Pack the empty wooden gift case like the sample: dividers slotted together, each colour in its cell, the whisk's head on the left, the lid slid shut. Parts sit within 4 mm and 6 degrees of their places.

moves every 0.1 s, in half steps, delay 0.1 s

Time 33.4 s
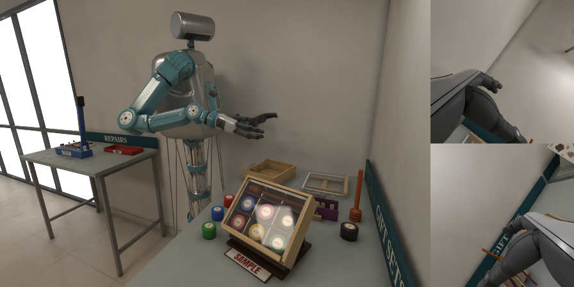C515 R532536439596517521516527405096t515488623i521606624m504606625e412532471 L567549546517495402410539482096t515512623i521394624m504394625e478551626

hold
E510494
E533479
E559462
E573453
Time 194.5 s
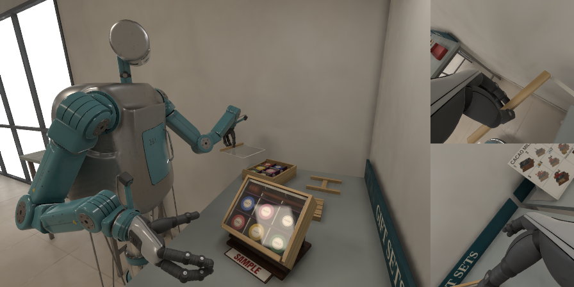C515 R487573340594517530525527407096t515488623i521606624m504606625e374577382 L519593573521596484563474427010t517468624i521443625m504443625e479571515

L478548506491490502500
L491528502496496501500
L498510499
L500502500
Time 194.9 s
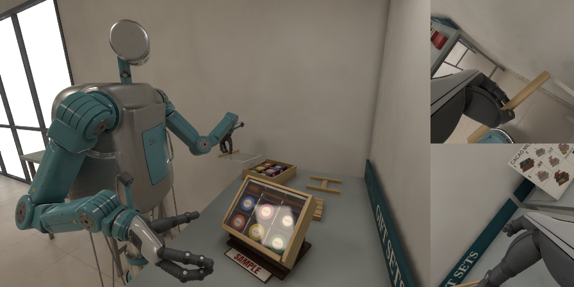C515 R487573340594517530525527407096t515488623i521606624m504606625e374577382 L515602574521596480569471433010t517468624i521443625m504443625e476573515

hold
Lt500485495
hold
L502502499501502496500
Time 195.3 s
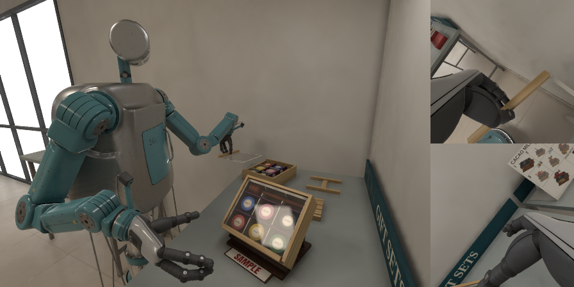C515 R487573340594517530525527407096t515488623i521606624m504606625e374577382 L515603574521596480569471433010t516468624i521443625m504443625e476573515

L508510494504508493500
L511514490506512491500
L513516489508514492500
L513514489506510493500
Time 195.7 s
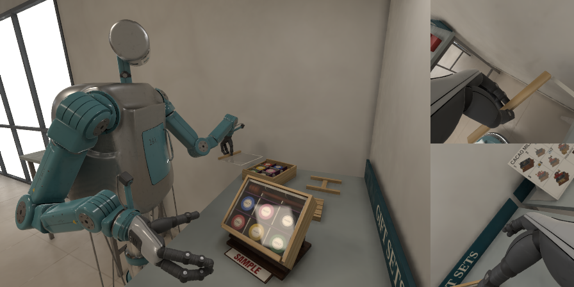C515 R487573340594517530525527407096t515488623i521606624m504606625e374577382 L517605573524595482563471428010t516468624i521443625m504443625e474575513

L513510489503506497500
L511504489502502501500
L508504492503500503500
L506504493505500503500
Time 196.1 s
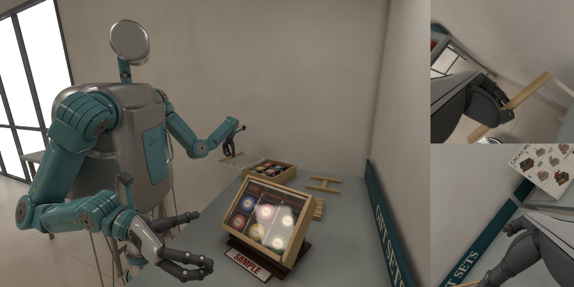C515 R487573340594517530525527407096t515488623i521606624m504606625e374577382 L519607570524596484560472425010t516468624i521443625m504443625e473576510

L506502493503500503500
L509500490
L512498485t499485495
L516498479498500499500
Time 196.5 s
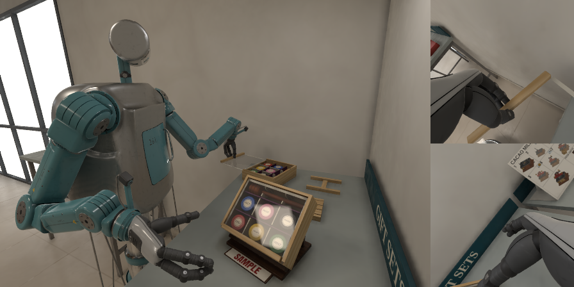C515 R487572340594517530525527407096t515488623i521606624m504606625e374577382 L521607569522596486560475424010t516468624i521443625m504443625e473576509

L520498478497500497500
L523498477
L523498477
L515498481498500499500
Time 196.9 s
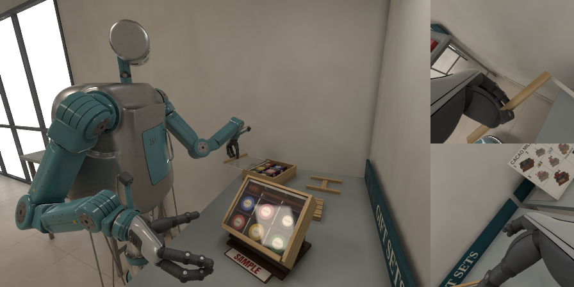C515 R487572340594517530525527407096t515488623i521606624m504606625e374577382 L525607564523596485560473424010t515468624i521443625m504443625e475575507

L506498491
hold
L500500500
hold
L501500498
L506498493
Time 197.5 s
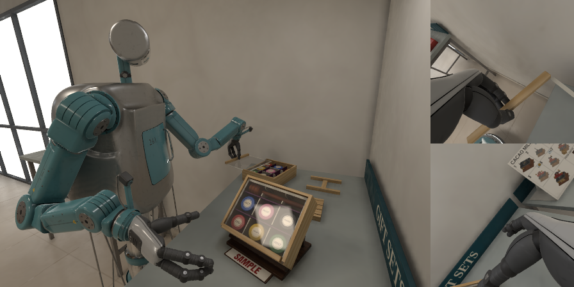C515 R487573340594517530525527407096t515488623i521606624m504606625e374577382 L527607562523596484560473425010t515468624i521443625m504443625e476574505

L509498488
L516498479499498498500
L522500473
L525500467500498500500
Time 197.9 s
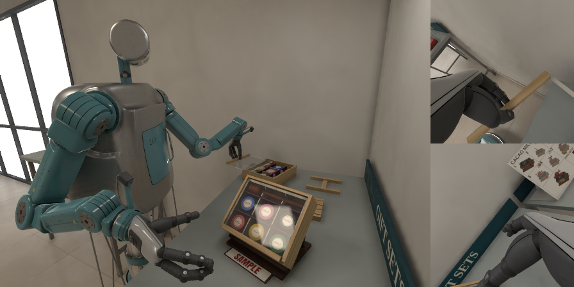C515 R487573340594517530525527407096t515488623i521606624m504606625e374577382 L529607560524596484561473425010t515468624i521443625m504443625e477573504

L525498469500496500500
L525498469e507494498
L523500469498498499500e503498505
L519500476e503498503
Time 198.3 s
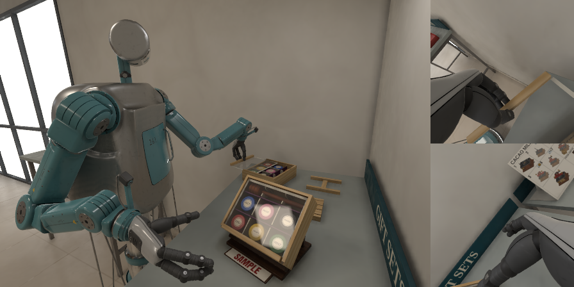C515 R487573340594517530525527407096t515488623i521606624m504606625e374577382 L534607553524596485562473427010t515468624i521443625m504443625e479571502

L513498483499498498500
L506498491
Lt498485495i500507498m501504498
hold
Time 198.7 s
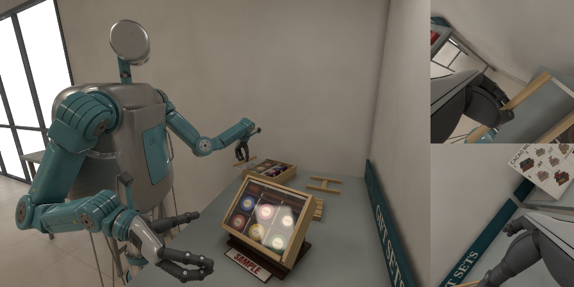C515 R487573340594517530525527407096t515488623i521606624m504606625e374577382 L537607549525596485563472427010t515468624i521443625m504443625e480571501

hold
L500500500500500500500t499492498i500504499m500502499
Lt500501500i499500500m499500500
Li500499500m499499500
Lt500501500i500498500m500498500
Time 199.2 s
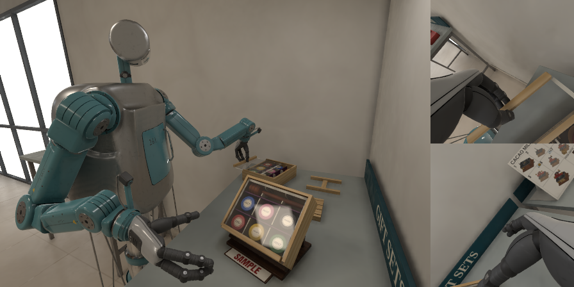C515 R487573340594517530525527407096t515488623i521606624m504606625e374577382 L537607549525596485563472427013t515470625i521442626m504442625e480571501

Lt500501500i500498500m500498500
L500500500t500502500i500497500m500497500
Lt500504499i500494499m500494500
Lt500503500i500495500
Lt500500499i500496500
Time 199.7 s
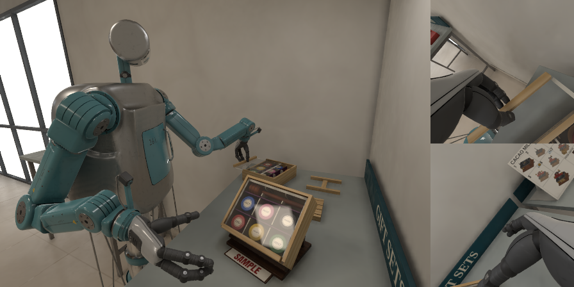C515 R487573340594517530525527407096t515488623i521606624m504606625e374577382 L537607549525596485563472427018t515472625i521439626m503438625e480571501

Lt500499500
L503500497
L508498492
L517498484
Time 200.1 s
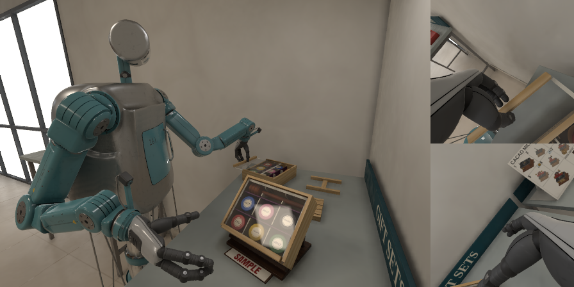C515 R487573340594517530525527407096t515488623i521606624m504606625e374577382 L537607549525596485563472427023t515472624i521435626m504435625e480571501

L523498477e510492501
L526498472e511490499
L529498470e513488499
L529498468e515486498
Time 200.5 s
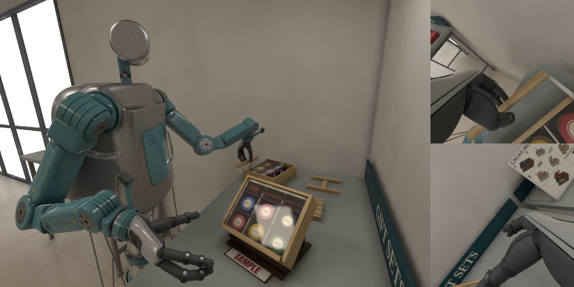C515 R487573340594517530525527407096t515488623i521606624m504606625e374577382 L542607545525596485563472427023t515472624i521434626m504435625e482569501

L529498468
L529500468
L529500470e515484500
L523500477
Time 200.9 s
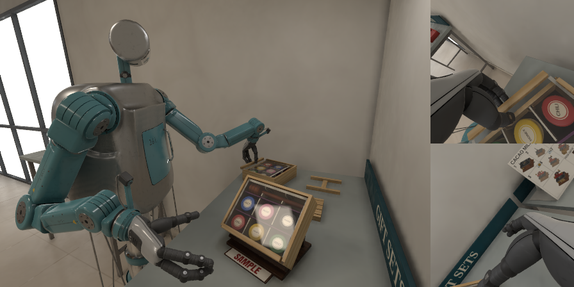C515 R487572340594517530525527407096t515488623i521606624m504606625e374577382 L548607538525596485563472427023t515472624i521434626m504434625e485566500

L516500486
L509500490
hold
hold
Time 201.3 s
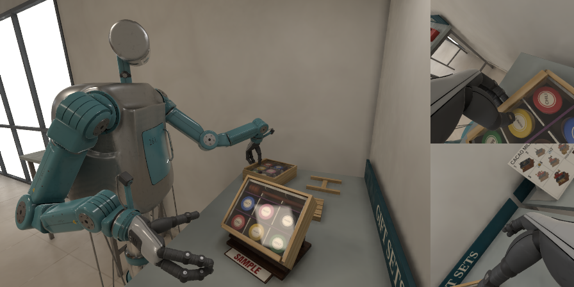C515 R487573340594517530525527407096t515488623i521606624m504606625e374577382 L551607535525596485563472427023t515472624i521434626m504434625e487563500

Lm501500500
Li500501499
Lt500503500i500498499m501497500
L499494502t500508500i500491499m500491500
L499488504t500514500i500484499m500485500
L497474510499500498500t500517500i500482500m500483500
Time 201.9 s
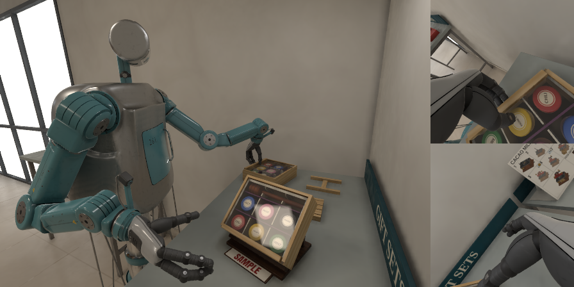C515 R487573340594517530525527407096t515488623i521606624m504606625e374577382 L552606534525596485563472427029t515475624i521432625m505431625e487563500

L497462518500500492500t500517500i500484501m500484500
L500454539498500483500i500491501
L503454561496500474500
L506452578496500474500
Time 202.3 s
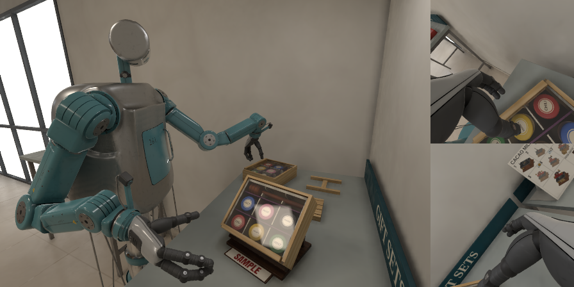C515 R487573340594517530525527407096t515488623i521606624m504606625e374577382 L552599539531594484561468428067t515494624i521412626m504412625e487564501

L508450589497500479500
L510448594500500492500
L513448592502500507500
L515450585503500521500
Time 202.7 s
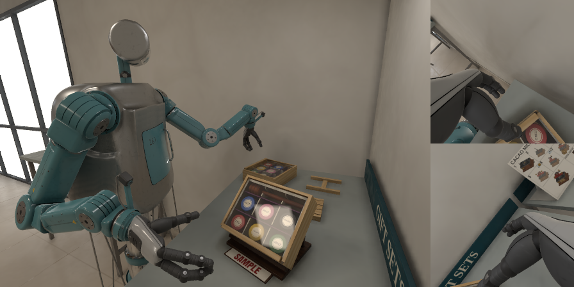C515 R487573340594517530525527407096t515488623i521606624m504606625e374577382 L554588557544588483556458428070t515496624i521411626m504410625e489562510

L515454576503500528500
L510464556504500526500
L505478536504500518500
L502490515502500509500
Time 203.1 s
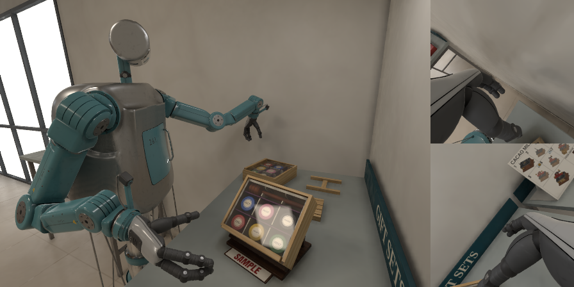C515 R487572340594517530525527407096t515488623i521606624m504606625e374577382 L556579573528595484562469428070t515496624i521411626m504410625e497543525

hold
hold
hold
hold
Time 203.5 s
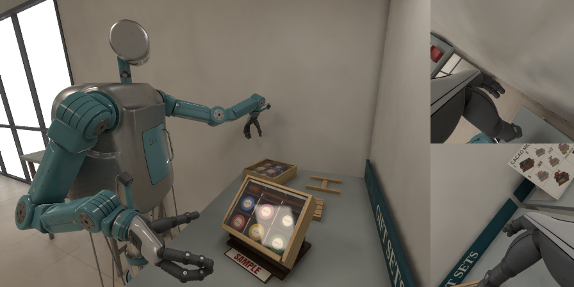C515 R487573340594517530525527407096t515488623i521606624m504606625e374577382 L556578575524596485563472427070t515496624i521411626m504410625e498539527

hold
hold
hold
hold
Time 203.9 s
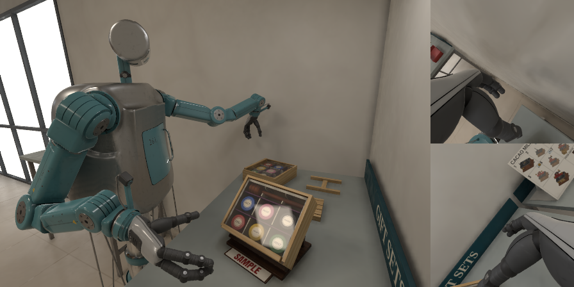C515 R487573340594517530525527407096t515488623i521606624m504606625e374577382 L556578574524596485563472427070t515496624i521411626m504410625e498539527

hold
hold
hold
hold
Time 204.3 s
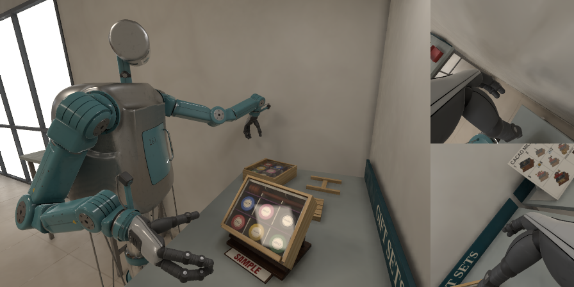C515 R487573340594517530525527407096t515488623i521606624m504606625e374577382 L556578574524596485563472427070t515496624i521411626m504410625e498539527

done
